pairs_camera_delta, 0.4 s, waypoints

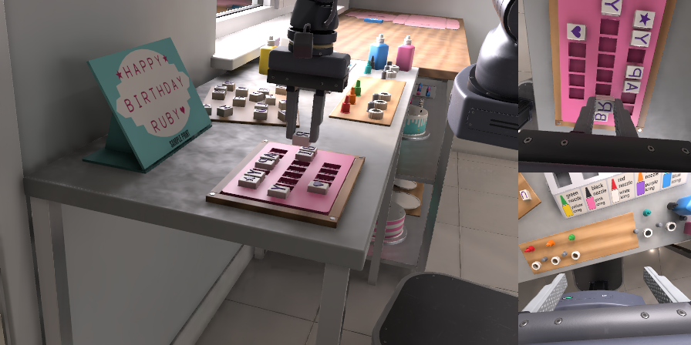R 323 -453 1259, -6 92 39, 48 -31 82, 110. L 66 -62 828, -6 92 39, -95 -17 26, 25. Camera 322, 6 -92 -39

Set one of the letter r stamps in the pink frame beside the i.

R: position x=+0 y=+0 z=+0 | L: position x=+0 y=+15 z=-2 rotation rx=+0.1 ry=+0.4 rz=+0.6 grip=-9
